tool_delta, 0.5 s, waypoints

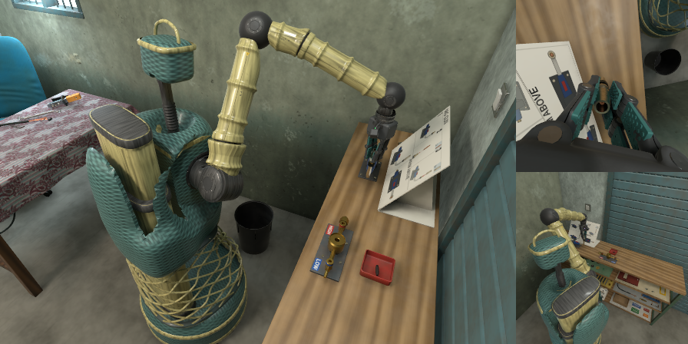R 426 688 947, 0 100 0, -57 0 82, 19. Base. Camera 856, 0 63 78, 100 0 0

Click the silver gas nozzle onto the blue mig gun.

R500500514499499500481 B500500500
